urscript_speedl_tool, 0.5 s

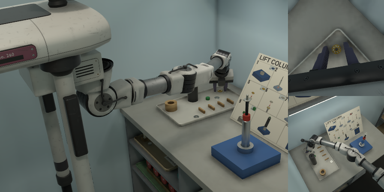R 308 800 1683, 4 89 46, 100 0 -8, 38. Base. Camera 819, -4 43 90, 100 8 0

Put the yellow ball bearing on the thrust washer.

speedl(in_tool([-0.001, 0.000, 0.002, 0.00, 0.00, 0.00]), a=5)
rq_move(216)
set_base([0.000, 0.000, 0.000])
